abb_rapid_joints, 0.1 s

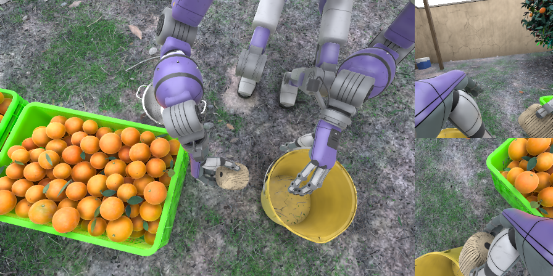R joints 57 28 -19 107 46 -82 93, 551 -101 386, -6 84 -54, 49 -45 -75, 65, tips 15 10 125, 22 89 126, 4 90 125, -12 84 122. L joints 31 13 -27 135 -17 -55 55, 505 39 451, 39 -43 -81, -92 -26 -31, 96, tips 15 12 123, 21 -106 124, 4 -106 125, -13 -107 122. Torso joints 18. Camera 684 -121 1029, -32 -8 -94, -27 96 1
T_ROB_R: MoveAbsJ [57.2,27.8,-18.6,107.4,45.6,-81.8,93.5], vmax, fine, tool0;
T_ROB_R: g_MoveTo 64.8;
T_ROB_R: Set_thumb [14.7,9.7,124.7];
T_ROB_R: Set_index [21.7,88.7,125.6];
T_ROB_R: Set_middle [4.3,90.2,125.5];
T_ROB_R: Set_ring [-12.4,84.0,121.6];
T_ROB_L: MoveAbsJ [30.6,13.1,-27.3,135.1,-17.1,-55.0,55.3], vmax, fine, tool0;
T_ROB_L: g_MoveTo 96.0;
T_ROB_L: Set_thumb [15.1,12.0,123.1];
T_ROB_L: Set_index [21.1,-105.7,124.2];
T_ROB_L: Set_middle [4.0,-106.2,125.3];
T_ROB_L: Set_ring [-12.5,-106.9,121.5];
Set_torso [18.2];

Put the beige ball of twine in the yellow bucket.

T_ROB_R: MoveAbsJ [56.1,21.5,-19.8,107.5,43.8,-80.1,99.0], vmax, fine, tool0;
T_ROB_R: g_MoveTo 50.4;
T_ROB_R: Set_thumb [16.0,26.9,123.2];
T_ROB_R: Set_index [21.0,78.4,126.0];
T_ROB_R: Set_middle [4.4,85.8,125.3];
T_ROB_R: Set_ring [-12.4,84.4,121.6];
T_ROB_L: MoveAbsJ [28.9,12.3,-26.7,131.9,-18.9,-47.6,57.9], vmax, fine, tool0;
